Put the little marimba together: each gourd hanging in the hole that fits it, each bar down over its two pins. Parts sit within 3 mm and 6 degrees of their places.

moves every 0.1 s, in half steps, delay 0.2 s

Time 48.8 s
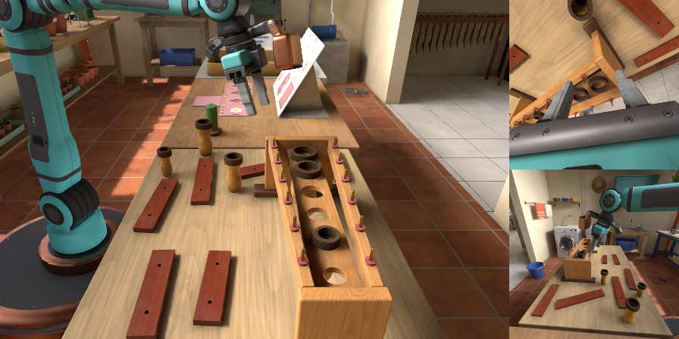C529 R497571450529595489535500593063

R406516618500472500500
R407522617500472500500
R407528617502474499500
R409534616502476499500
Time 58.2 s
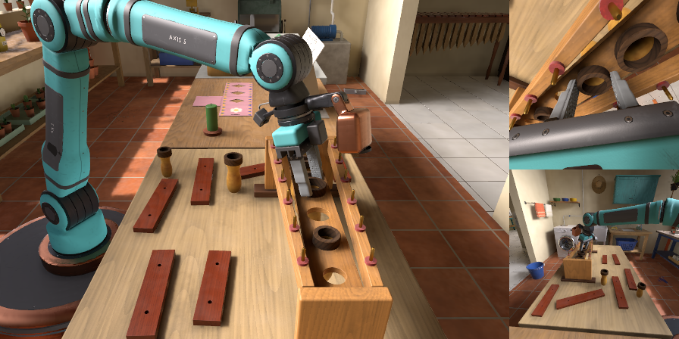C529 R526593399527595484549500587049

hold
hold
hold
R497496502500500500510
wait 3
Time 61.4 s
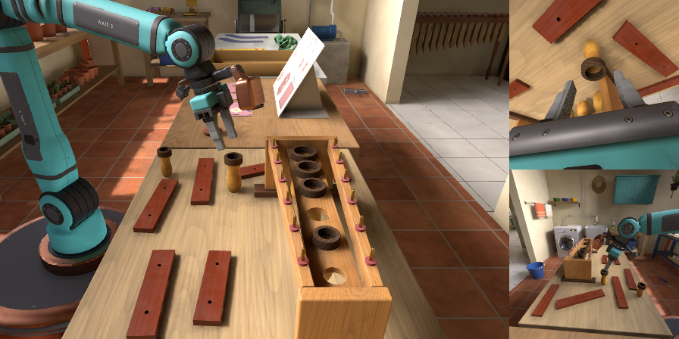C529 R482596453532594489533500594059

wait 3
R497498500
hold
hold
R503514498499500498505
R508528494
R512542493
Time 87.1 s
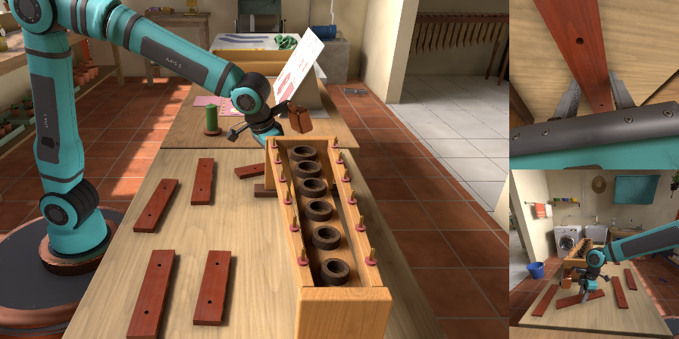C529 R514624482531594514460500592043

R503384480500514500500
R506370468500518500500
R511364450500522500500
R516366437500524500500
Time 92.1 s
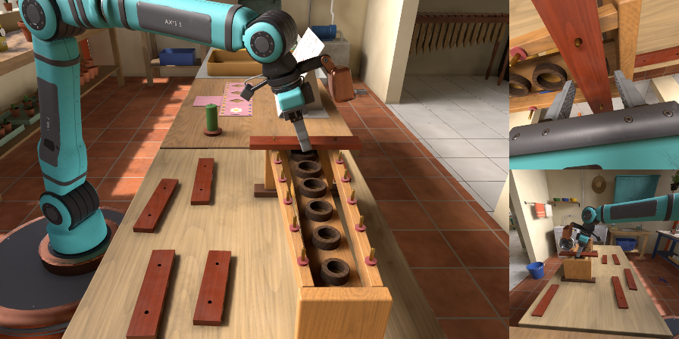C529 R526586435534594500499500600060

R449426518500526500500
R428438533500538500500
R413458546500548500500
R406486551498552501500
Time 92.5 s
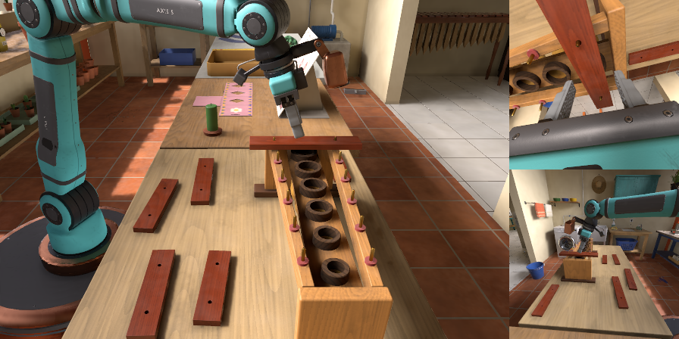C529 R520576437534594497509500600060

R407506553498554501500
R412518549498554501500
R417524548501554502500
R420530546501554502500
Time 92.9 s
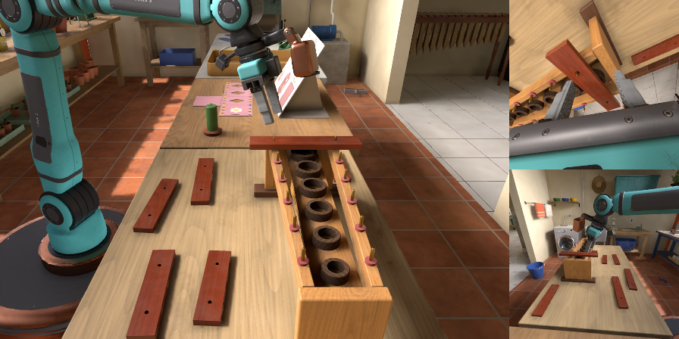C529 R506575445531594488536500593060

R421534545501554502500
R425538543500554500500
R426538541500554500500
R428542540500554500500
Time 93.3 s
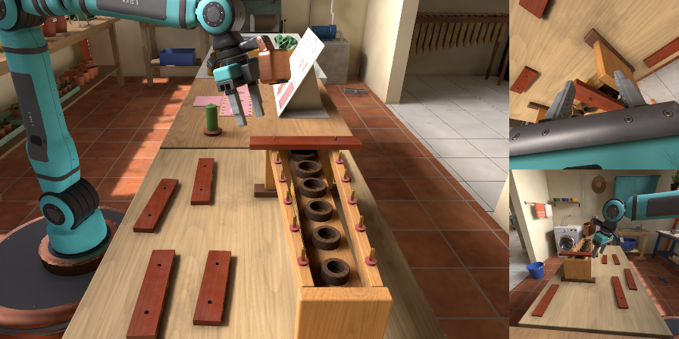C529 R494580451526594480561500579060

R428544540501554502500
R428548540501554502500
R429552539501554502500
R429558539501554502500
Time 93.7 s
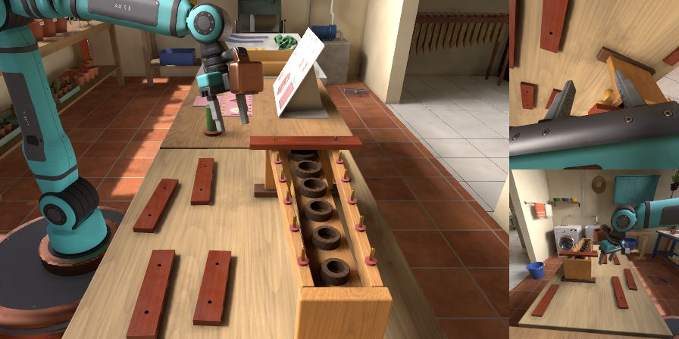C529 R483587457519595474581500558060

R429564539501554502500
R430574536501554502500
R433584534501554502500
R443590527500550500500
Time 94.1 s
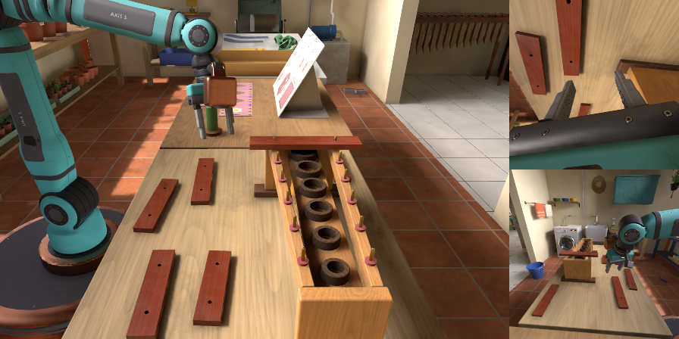C529 R473597463510595470595500532060

R453590517500542500500
R470578507500530500500
R483562497500518500500
R492540496
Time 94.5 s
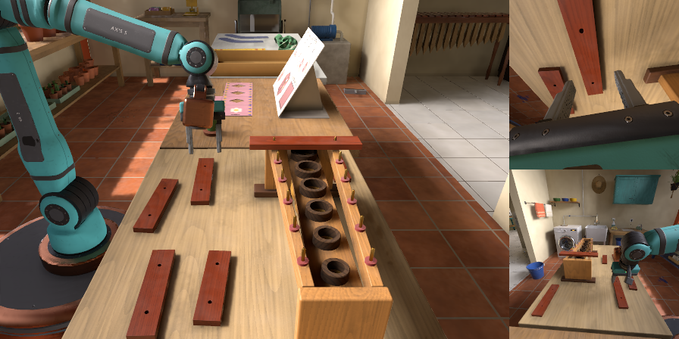C529 R465611467503595468600500509060

hold
hold
hold
hold
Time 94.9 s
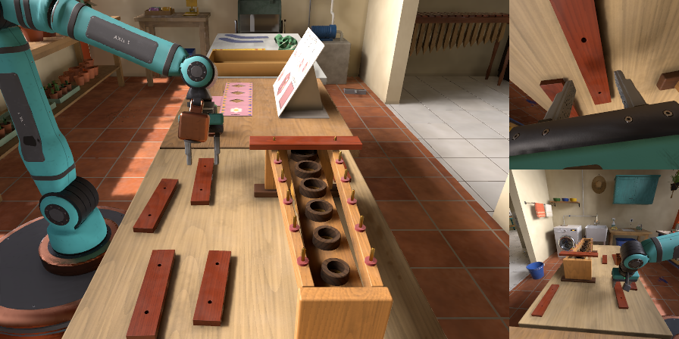C529 R464616466502595468600500505060

hold
hold
R499498498
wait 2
R498512494
R498528487501502502500
R497542482
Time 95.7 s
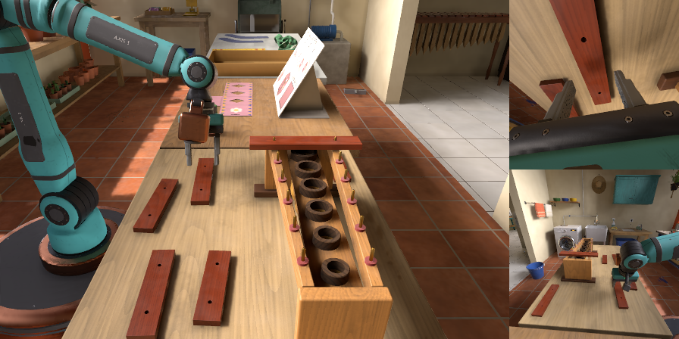C529 R464617466502595468600500505060

R499546481
R499540486500500500500
R497530490
R498516494
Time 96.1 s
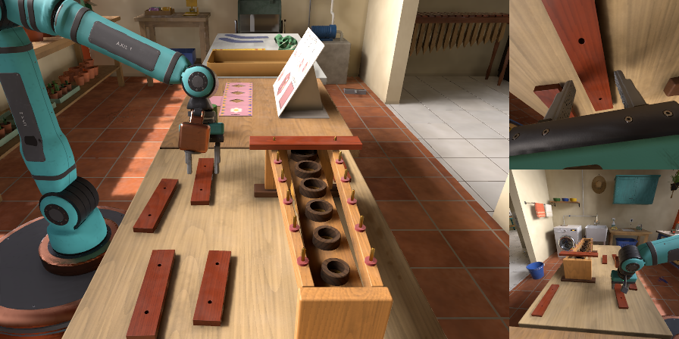C529 R464623463500595469600501504060

hold
hold
hold
R498498501500500500460
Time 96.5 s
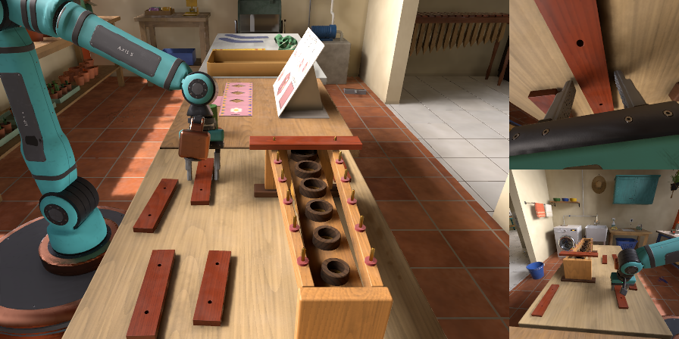C529 R464626462501595469600501505060

R498498501500500500460
R498498501500500500460
R498498501500500500490
R498496501500500500490
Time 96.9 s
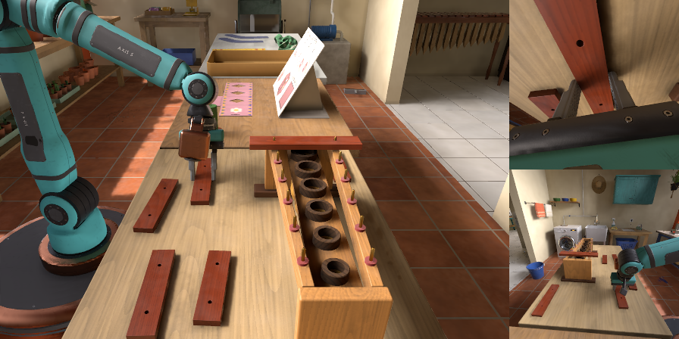C529 R464626462501595468600501505043

R500482500500498500490
R500464500500496500500
R500434500500488500500
R500408500499480498500
R502380499500470497500
R503364498500464500500
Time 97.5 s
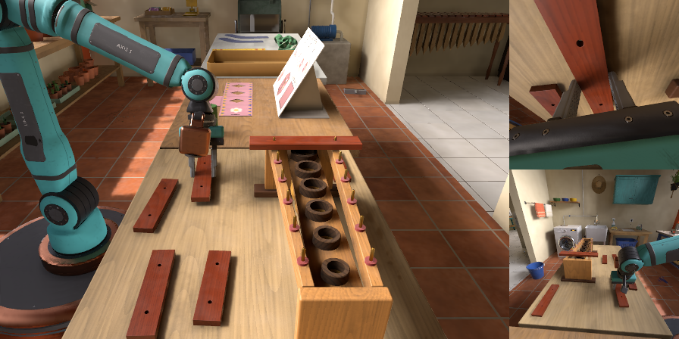C529 R465620462502595469600501508043

R512354493500456500500
R521354487500452500500
R532362479500450500500
R542370469499450498500
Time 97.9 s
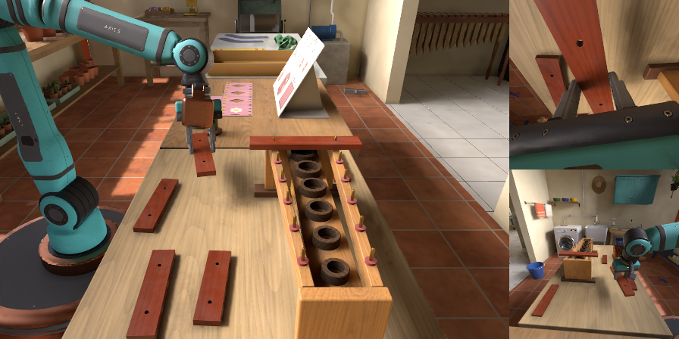C529 R466600462508595470596501527043

R551384461499448498500
R560396454499448498500
R568408448500448500500
R575418443500448500500
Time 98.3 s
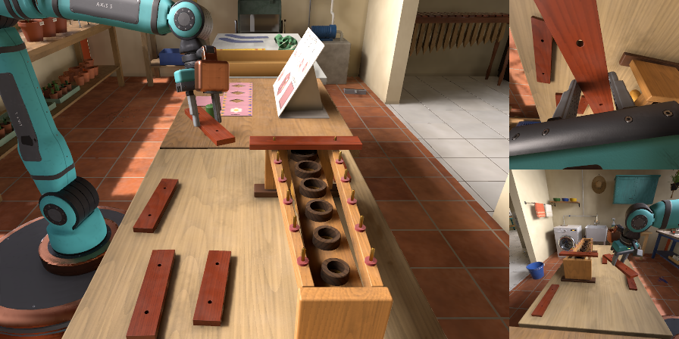C529 R472581457516595473585501552043

R581430438500448500500
R586440435500448497500
R589450432500448497500
R593460430500448497500
